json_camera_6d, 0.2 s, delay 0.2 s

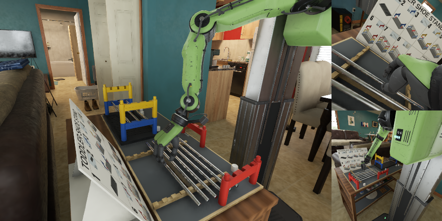R 6 179 631, 1 93 36, -87 19 -45, 18, tips 15 31 124, 23 63 126, 6 63 125, -10 40 66. Base. Camera 441, 3 -94 -34
{"arm": {"position": [0.006, 0.179, 0.631], "rotation": [0.489, 0.311, -0.815, -0.872, 0.189, -0.452], "gripper": 0.018, "thumb": [0.015, 0.031, 0.124], "index": [0.023, 0.063, 0.126], "middle": [0.006, 0.063, 0.125], "ring": [-0.010, 0.040, 0.066]}, "base": [0.000, 0.000, 0.000]}

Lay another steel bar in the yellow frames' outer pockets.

{"arm": {"position": [0.005, 0.180, 0.631], "rotation": [0.489, 0.311, -0.815, -0.872, 0.178, -0.455], "gripper": 0.018, "thumb": [0.015, 0.030, 0.124], "index": [0.023, 0.063, 0.126], "middle": [0.006, 0.063, 0.125], "ring": [-0.010, 0.040, 0.065]}, "base": [0.000, 0.000, 0.000]}
